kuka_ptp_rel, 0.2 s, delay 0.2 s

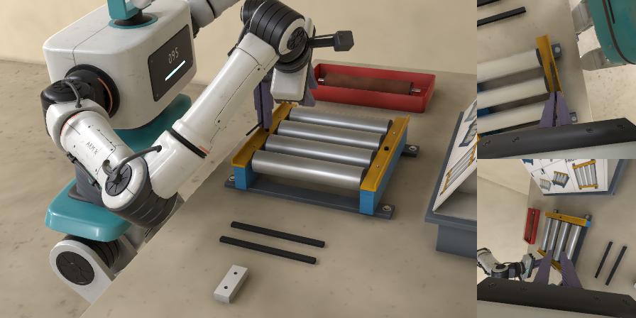R joints 84 43 -47 95 -65 92 -120, 453 -94 301, 0 71 -71, 0 -71 -71, 22. L joints 117 44 -103 136 108 -81 -14, 291 145 106, 0 0 -100, -97 22 0, 4. Torso joints 280. Base. Camera 677 -1054 755, -31 80 -51, 95 32 -8

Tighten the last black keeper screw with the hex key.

R: PTP_REL {A1 0.13, A2 -0.02, A3 0.04, A4 -0.05, A5 0.06, A6 0.08, A7 0.07}
L: PTP_REL {A1 -1.38, A2 0.79, A3 1.66, A4 0.27, A5 0.08, A6 -1.30, A7 -25.23}
L: GRIP(0.0)
SET_torso({t1 -1.0})
